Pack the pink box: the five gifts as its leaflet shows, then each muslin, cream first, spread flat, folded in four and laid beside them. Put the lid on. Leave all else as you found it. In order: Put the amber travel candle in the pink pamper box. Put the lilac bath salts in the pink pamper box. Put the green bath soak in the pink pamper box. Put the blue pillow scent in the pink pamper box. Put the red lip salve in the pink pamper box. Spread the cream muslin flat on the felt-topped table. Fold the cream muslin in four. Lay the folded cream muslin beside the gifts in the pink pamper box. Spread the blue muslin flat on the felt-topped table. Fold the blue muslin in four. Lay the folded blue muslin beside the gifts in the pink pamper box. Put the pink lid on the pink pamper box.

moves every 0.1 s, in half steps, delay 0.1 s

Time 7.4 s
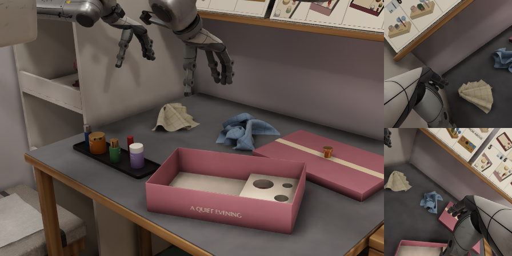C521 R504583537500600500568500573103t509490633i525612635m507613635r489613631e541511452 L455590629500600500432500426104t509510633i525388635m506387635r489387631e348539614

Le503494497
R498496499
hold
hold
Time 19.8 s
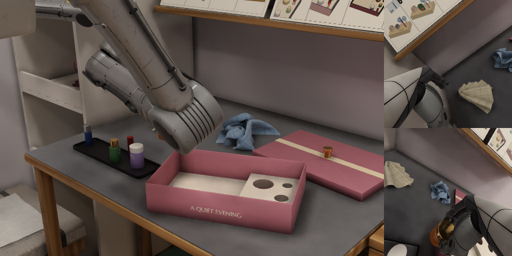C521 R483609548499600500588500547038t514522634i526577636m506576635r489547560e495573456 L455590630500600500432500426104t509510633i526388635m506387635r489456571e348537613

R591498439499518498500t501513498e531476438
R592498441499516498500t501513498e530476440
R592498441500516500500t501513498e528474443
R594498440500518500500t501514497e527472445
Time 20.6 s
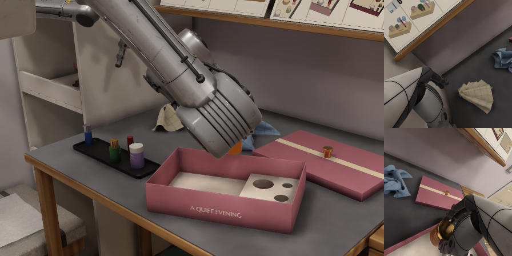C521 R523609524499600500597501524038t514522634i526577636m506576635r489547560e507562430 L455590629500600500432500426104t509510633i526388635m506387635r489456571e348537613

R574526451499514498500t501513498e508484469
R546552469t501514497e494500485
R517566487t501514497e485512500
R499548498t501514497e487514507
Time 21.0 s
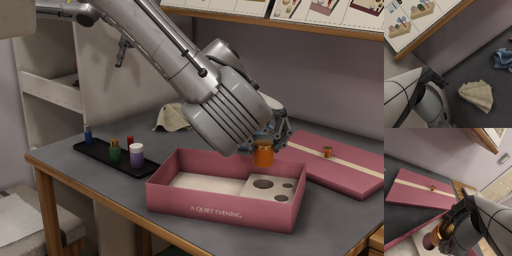C521 R538615515499600500599501514038t514522634i526577636m506576635r489547560e509559422 L455590629500600500432500426104t509510633i526388635m506387635r489456571e348537613

Rt500513497e495508505
R496500499502502499500t500513498
Rt500513498
Rt500514498
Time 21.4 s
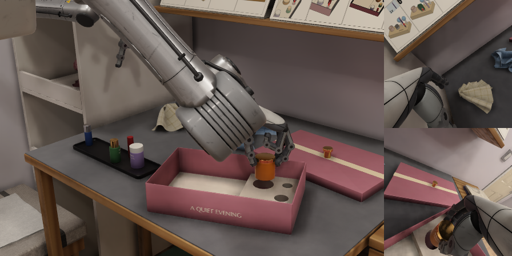C521 R538621515500600500599500514038t514522634i526577636m506576635r489547560e507560423 L455590629500600500432500426104t509510633i526388635m506387635r489456571e348537613

Rt500514497
Rt500514497
R497496503t500514497
Rt500513497
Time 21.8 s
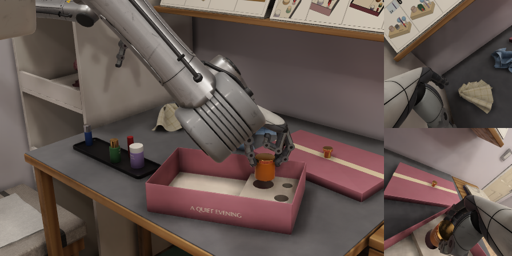C521 R538622515500600500599500513038t514522634i526577636m506576635r489547560e507561423 L455590629500600500432500426104t509510633i526388635m506387635r489456571e348537613

Rt500513498
Rt500513498
Rt500514498m500495499
Rt500514497
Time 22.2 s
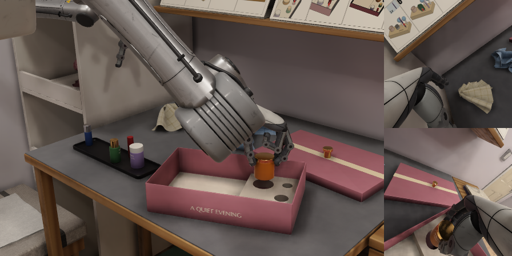C521 R538621515500600500599500513038t514522634i526577636m506576635r489547560e507561423 L455590629500600500432500426104t509510633i526388635m506387635r489456571e348537613

R498506499t500514497
R496518501t500513497
R496528501t500513498
R498530501t500513498
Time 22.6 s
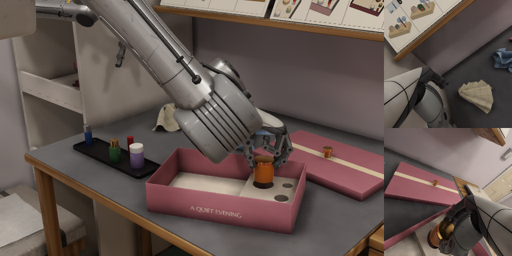C521 R538624516500600500599500513038t514522634i526578636m506576636r489547560e506561423 L455590629500600500432500426104t509510633i526388635m506387635r489456571e348537613

R498530499t500513498
R498530499t500513498
R499524498t500513497e498502509
Rt500513497
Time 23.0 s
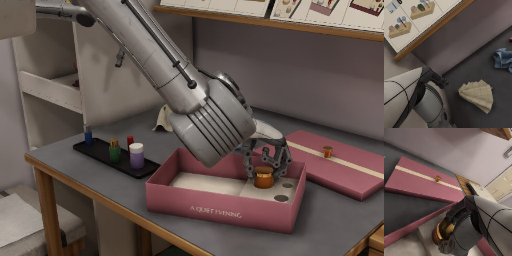C521 R538631516500600500599500513038t514522634i526577636m506576636r489547560e504564425 L455590629500600500432500426104t509510633i526388635m506387635r489456571e348537613

R499500498t500513497
Rt500513498
Rt500513498
Rt500507499i500496499m500497499
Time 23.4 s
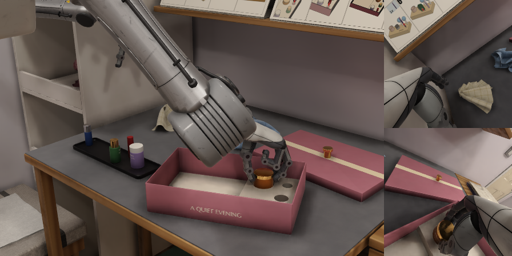C521 R538632516500600500599500513038t514522634i526577636m506576636r489547560e504563425 L455590629500600500432500426104t509510633i526388635m506387635r489456571e348537613

Rt500500499i500500501m500499500
Rt500499500i500501500m500501500
Rm500501500
Rt500499500i500501499m500502500
Ri500502500
Rt499496500i500505500m500505500
Ri500506500m500506500r500498505
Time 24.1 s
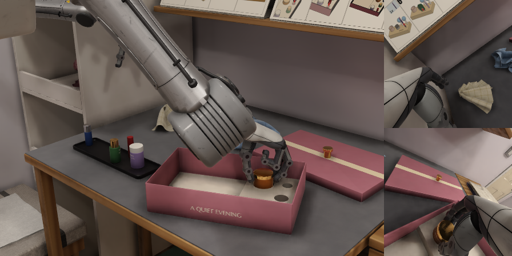C521 R538632516500600500599500513043t514520634i526579636m506578636r489547560e504563425 L455590629500600500432500426104t509510633i526388635m506387635r489456571e348537613

Ri500504499r500497507
Rt500500501r500498508
R500478500t500501500r500499506
R500442500r500500504
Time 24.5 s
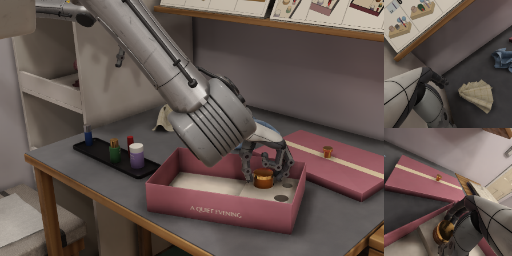C521 R538632516500600500599500513052t513516634i526585635m506584636r489544567e504563425 L455590629500600500432500426104t509510633i526388635m506387635r489456571e348537613

R485424506500496500500t500502499m501499499r500500503
R461432517500488500500t500506499i500498500m501497499r500500501e518488504
R435454529498480501500t500501500i500499500m500499499r500500501e510498514
R416480541498472501500t500501500m500499500e498510525
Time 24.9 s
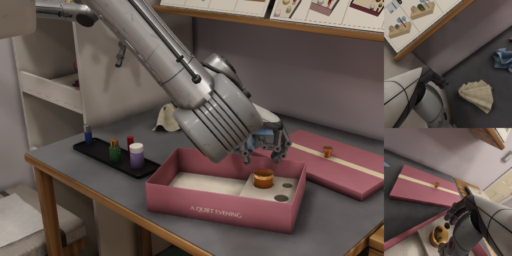C521 R534619517500600501599500517048t513519634i526584635m507583635r489544571e507561424 L455590629500600500432500426104t509510633i526388635m506387635r489456571e348537613

R403498548500468500500t500498501i500499501e490518532
R400504551500468500500e486522535
R401502549500470500500i500499500e485522539
R401502549501468502500e484520541
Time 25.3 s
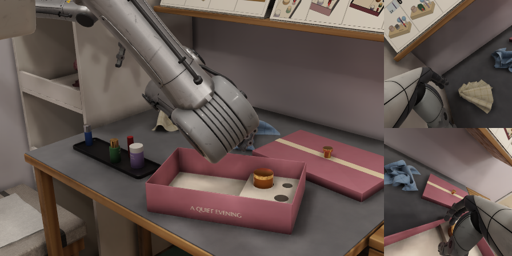C521 R516617527501600500593500537047t513519634i526583636m507582635r489544571e505564429 L455590629500600500432500426104t509510633i526388635m506387635r489456571e348537613

R401502549501468502500e485520543
R401502549501468502500e485520545
R401504547501468502500e484518550
R401504549501468502500e483516552
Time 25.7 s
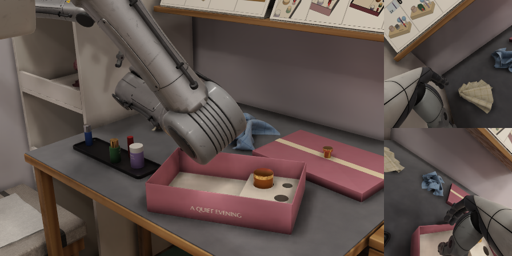C521 R495618537500600500582500557047t513519634i526583635m507582635r489544571e501569438 L455590629500600500432500426104t509510633i526388635m506387635r489456571e348537613

R403504548501468502500e481516555
R401502549501468502500e480514557
R403500546500470500500e478512559
R403500546500470500500e477510562
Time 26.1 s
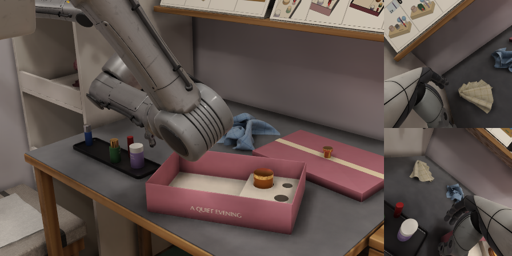C521 R474619548500600499566500575047t513519634i526583635m507582635r489544571e497572449 L455590629500600500432500426104t509510633i526388635m506387635r489456571e348537613

R423502537502476501500e482508548
R461500518502486501500e492502523
R492498502501496502500
hold
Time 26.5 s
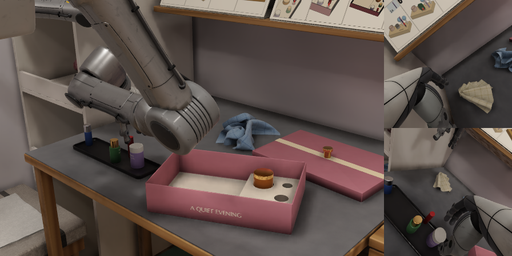C521 R459620555501600500553500585047t513519634i526583635m507582635r489544571e493574459 L455590630500600500432500426104t509510633i526388635m506387635r489456571e348537613

hold
R503520497
R506540498
R505548497
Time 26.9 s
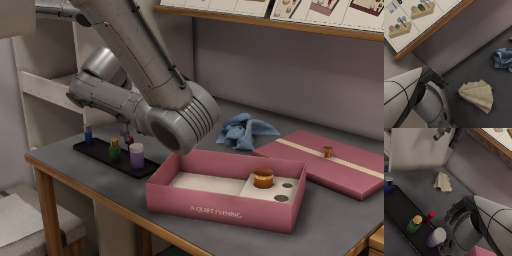C521 R460621555500600500553500585047t513519634i526583635m507582635r489544571e493574458 L455590629500600500432500426104t509510633i526388635m506387635r489456571e348537613

R503544497e497504497
R501528498
hold
hold
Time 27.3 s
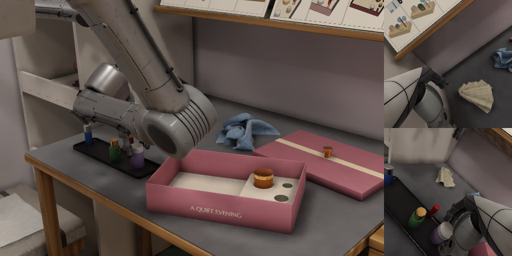C521 R460630555500600499553500585047t513519634i526583635m507582635r489544571e492575457 L455590629500600500432500426104t509510633i526388635m506387635r489456571e348538613

Rt500502499i500499500m500499500
Rt501506500i500495500m500495500
Rt501505500
Rt501504500i500496500m500496500
Rt501504500i500496500m500496500
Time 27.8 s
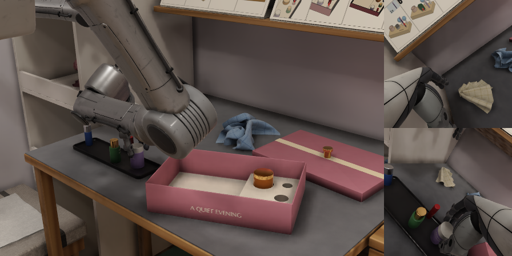C521 R460630555500600500553500585038t514524634i526578635m507578635r489544571e492575457 L455590630500600500432500426104t509510633i526388635m506387635r489456571e348537613

Rt501504500i500496500m500496500
Ri500496500m500496500
Rt501504500i500496500m500496500
Rt500499500i500501500m500496500
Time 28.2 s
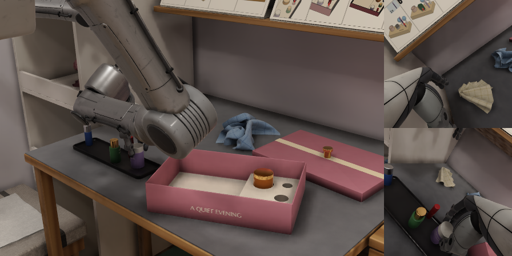C521 R460630555500600500553500585031t515527634i526575635m507573635r489544571e492575457 L455590630500600500432500426104t509510633i526388635m506387635r489456571e348537613

Rm500499500
Rt500506499i499497500r500500499
Rt501512498i499494499m500497499r500500497
R499492496t501509499i499496500m500497499
R499456498t500508498i500495499m500496498r500500497
R501418498t500508498m500495498r500500497e520486511
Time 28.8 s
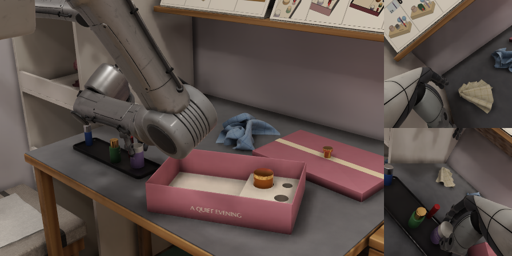C521 R460629555500600500553500585029t515528634i526574636m507572635r489544569e492575457 L455590630500600500432500426104t509510633i526388635m506387635r489456571e348537613

R506396492t500509497i499494498r500500497e526482514
R516400483500504500500t500511497r500500497e526482505
R541434458500512500500t501512497i499494498m499495498r500501497e526486472
R566468435500520500500t501512497r500501497e527488439
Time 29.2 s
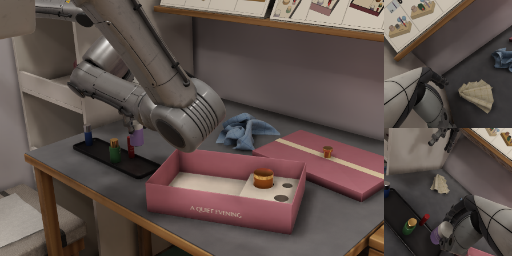C521 R462611554500600500554500584029t515528634i525574635m507572635r489544566e496572458 L455590630500600500432500426104t509510633i526388635m506387635r489456571e348537613

R578490419500524500500t500512498r500501497e527486421
R579496417500526500500t500512498r500501497e523480415
R580498419499526498500t500512498e521476416
R580500419498524499500t500512497r500501499e519472416
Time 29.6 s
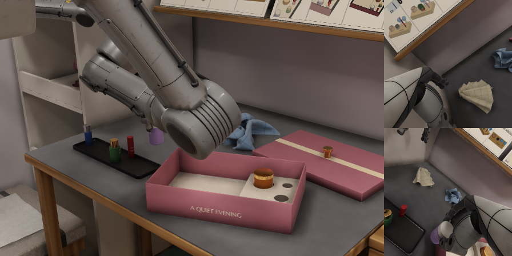C521 R477607539499600501567500575028t515528634i526574635m506571634r489545562e501569442 L455590629500600500432500426104t509510633i526388635m506387635r489456571e348537613

R579500421498524501500t500512497r500501499e519470416
R579498421500524500500t500512497i499493499e516464419
R578498419499524498500t500512497e514460422
R578498419499524498500t500512497e513456424
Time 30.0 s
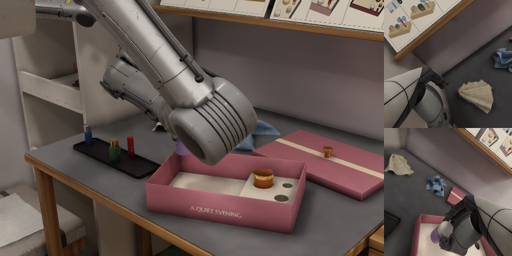C521 R494608523499600500579501562028t515528634i526574635m506572634r489546560e505563424 L455590629500600500432500426104t509510633i526388635m506387635r489456571e348537613

R579498421499524498500t500512497e512454427
R579498421499524498500t500512497e509452431
R577498422499524498500t499512497e507450434
R577500422500524500500t499512497e505448439
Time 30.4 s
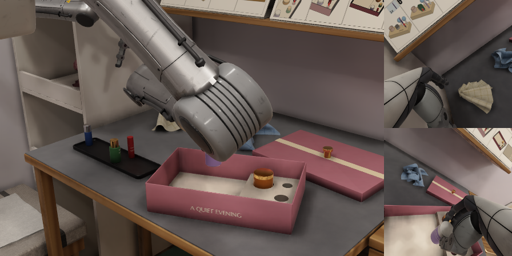C521 R508607509499600500587501549028t515528634i526574636m506572634r489546560e508553408 L455590629500600500432500426104t509510633i526388635m506387635r489456571e348537613

R572510427500522500500t499512497e501456448
R561526434499520498500t499512497m501496499e496468460
R537552459499512498500t499512497
R514566484t499512497
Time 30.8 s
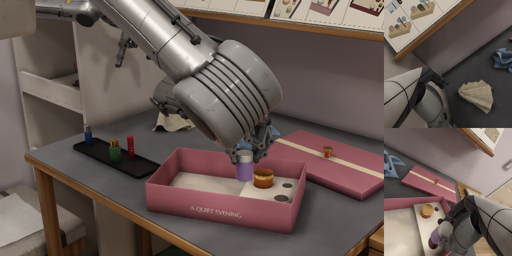C521 R526610492499600500594501533028t515528634i526574636m506572635r489546560e508543396 L455590629500600500432500426104t509510633i526388635m506387635r489456571e348537613

R499548496t499512497
R496518499t499512497
R496500501t499512497
Rt499512497
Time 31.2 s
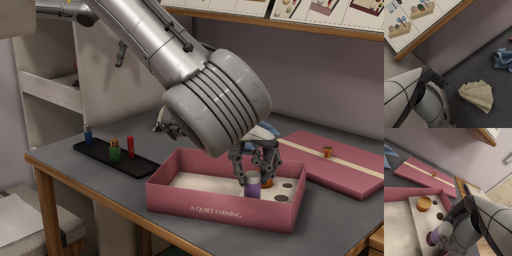C521 R528620490499600500595501531028t515528634i526574636m507572635r489546560e505546395 L455590629500600500432500426104t509510633i526388635m506387635r489456571e348537613

R498500501t499512497
R496510501t499512497
R495522503t499512497
R494528502t499512497
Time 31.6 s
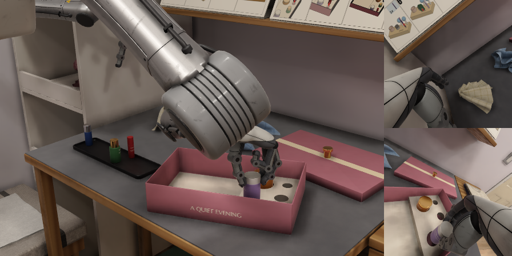C521 R528621490499600500595500531028t515528634i526574636m507572635r489546560e504547396 L455590629500600500432500426104t509510633i526388635m506387635r489456571e348537613

R496530501t499512497e495514512
R498528499t499512497e497512511
R498526499t499511497e494514510
R498516499t498511497e496510507
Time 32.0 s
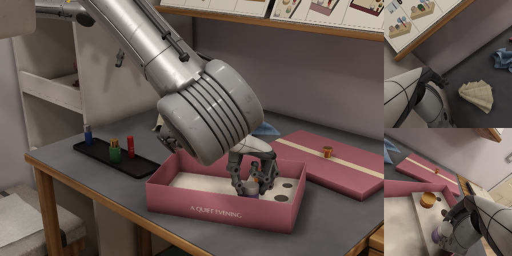C521 R527627490499600500595501531028t515528634i526574636m507572635r489546560e503550397 L455590629500600500432500426104t509510633i526388635m506387635r489456571e348537613

Rt498512497
Rt498512497
Rt498512497
Rt499509498i499495499m500497499
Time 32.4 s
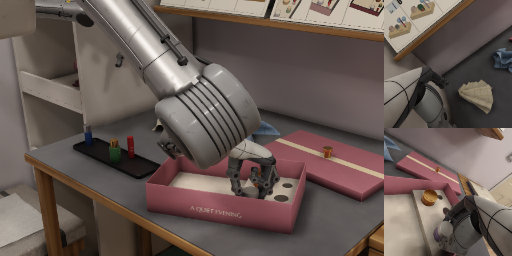C521 R527630490500600500595500531028t515528634i526574636m507572635r489546560e502551398 L455590629500600500432500426104t509510633i526388635m506387635r489456571e348537613

Rt500503500i500498500m500499500
Rt500499500i500501500m500501500
hold
Rt500499500i500501500m500501500
Ri500501500m500501500
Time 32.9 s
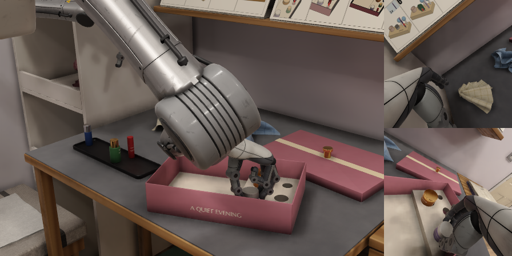C521 R527630490500600500595500531031t515526634i526576636m507573635r489546560e502551398 L455590629500600500432500426104t509510633i526388635m506387635r489456571e348537613

R499500498t500497500i500503500m500503500
Rt499496500i500504500m500505500r500499503
Rr500499506
Ri500501500m500503500r500499506
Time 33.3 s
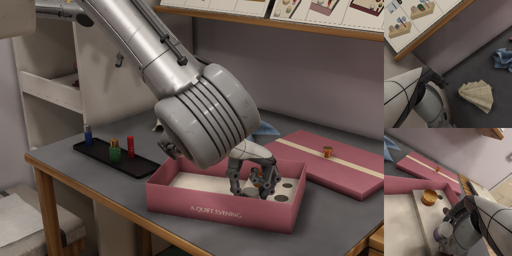C521 R527630490500600500595500531038t514523634i526579636m507577635r489546561e502551398 L455590629500600500432500426104t509510633i526388635m506387635r489456571e348537613

Rr500499506
Rr500499505
R498492501r500498504
R498460501r500499503
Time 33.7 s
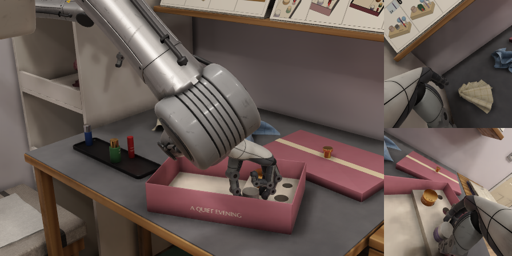C521 R527630490500600500595500531041t514522634i526579636m507579635r489544569e502551398 L455590629500600500432500426104t509510633i526388635m506387635r489456571e348537613

R495428503t500503500i500497500m500499500
R477424516500494500500e523478502
R456442536500486500500t501507499i499496499m499497500r500500499e520496520
R436468556500478500500t500502500i500498500r501500500e510520537
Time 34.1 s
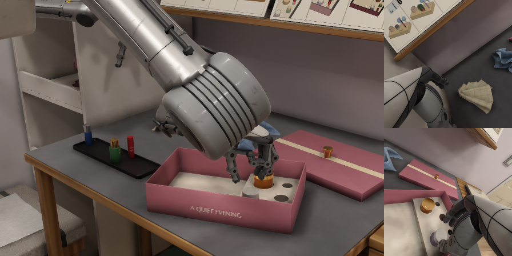C521 R524617493500600501594500534036t514525634i526577636m507578635r489543571e505547397 L455590629500600500432500426104t509510633i526388635m506387635r489456571e348537613

R421490568498472501500m500498500e501538549
R416502574500470500500r500500501e497546559
R414504574500470500500e495546561
R416502572500470500500e496542563
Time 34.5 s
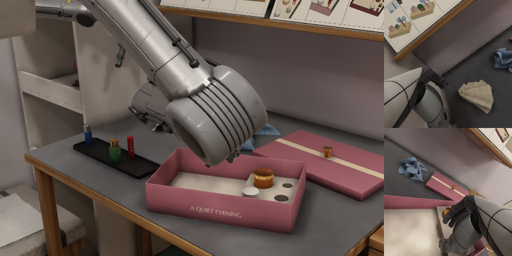C521 R509615507500600500586500552033t515526634i526575636m507576635r489543571e505554406 L455590629500600500432500426104t509510633i526388635m506387635r489456571e348537613

R416502572501470502500e495538566
R418502571501470502500e494536570
R418502571501470502500e492534572
R418502573500470500500e491532577
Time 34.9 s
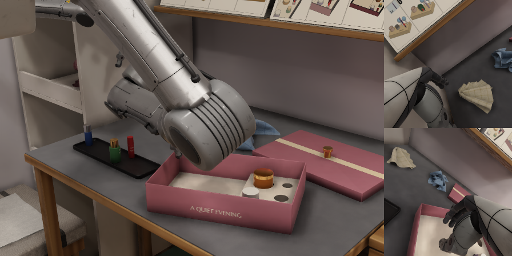C521 R491616522500600500573500569033t514526634i526575636m507576635r489543572e503562419 L455590629500600500432500426104t509510633i526388635m506387635r489456571e348537613

R416502574502470499500e490530579
R416502572502470501500e488526580
R418502571501470502500e488522580
R418502571501470502500e487516584
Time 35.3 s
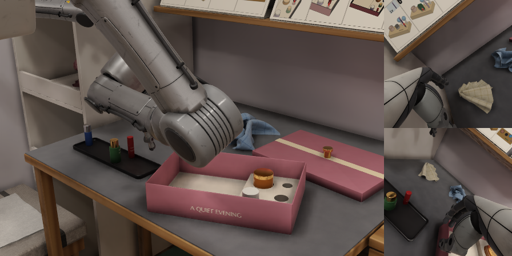C521 R474617538501600500556500583033t514526634i526575636m507576635r489543572e501569436 L455590629500600500432500426104t509510633i526388635m506387635r489456571e348537613

R418502571501470502500e485512585
R418502571501470502500e481510586
R418502571501470502500e479506586
R418502571502470501500e477502587
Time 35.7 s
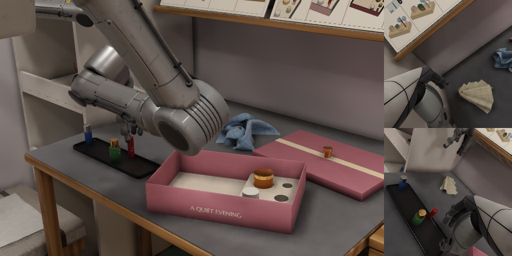C521 R456618553500600499537501593033t514526634i526575636m507576635r489543572e497572454 L455590629500600500432500426104t509510633i526388635m506387635r489456571e348537613

R424502566502472501500e478498580
R453500541502482501500
R483498513
hold
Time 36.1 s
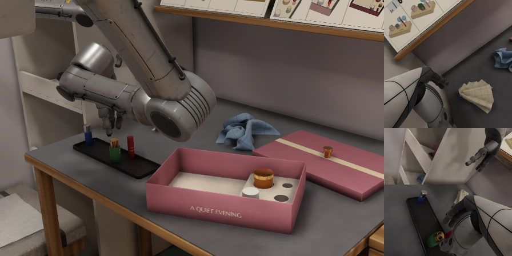C521 R443618565500600500521500598033t514526634i526575636m507576635r489543572e492572469 L455590630500600500432500426104t509510633i526388635m506387635r489456571e348537613

R503498495
R501498498500500500500
hold
R501510498
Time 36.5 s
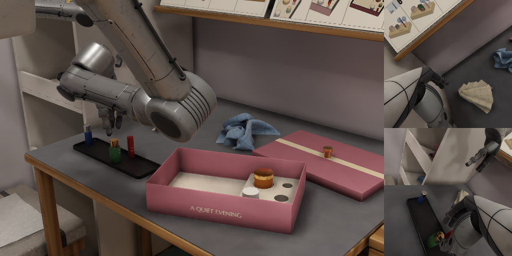C521 R443618564500600500521500598033t514526634i526575636m507576635r489543572e492572469 L455590629500600500432500426104t509510633i526388635m506387635r489456571e348537613

R507530494
R509544494
R505550495
R501538498
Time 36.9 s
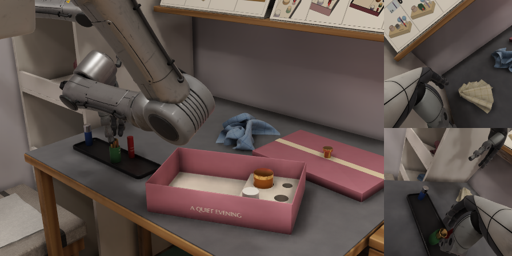C521 R445625564500600500521500598033t514526634i526575636m507576635r489543572e491573468 L455590630500600500432500426104t509510633i526388635m506387635r489456571e348537613

R499518498
hold
hold
Rt501504500i500495500m500497500
Rt501506500i500493500m500495500
